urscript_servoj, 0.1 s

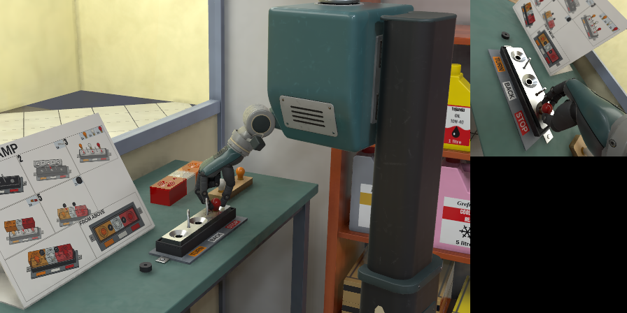R joints 25 56 -51 113 54 -47 -1, 445 -133 54, -1 0 -100, 67 74 -1, 14, tips 13 33 124, 26 61 125, 6 62 124, -10 40 62, -21 39 56. Torso joints 777. Base. Camera -529 953 636, 61 -73 -30, -77 -64 0
servoj([0.4279, 0.9732, -0.8982, 1.9682, 0.9343, -0.8253, -0.0164])
rq_move(218)
set_thumb([0.013, 0.033, 0.124])
set_index([0.026, 0.061, 0.125])
set_middle([0.006, 0.062, 0.124])
set_ring([-0.010, 0.040, 0.062])
set_little([-0.021, 0.039, 0.056])
set_torso([0.777])
set_base([0.000, 0.000, 0.0000])

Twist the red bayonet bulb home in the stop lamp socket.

servoj([0.3697, 0.9459, -0.8509, 2.0164, 0.7385, -0.8856, 0.2340])
rq_move(254)
set_thumb([0.021, 0.068, 0.107])
set_index([0.020, 0.041, 0.117])
set_middle([0.005, 0.044, 0.116])
set_ring([-0.010, 0.040, 0.059])
set_little([-0.020, 0.040, 0.055])
set_base([0.000, 0.000, 0.0002])
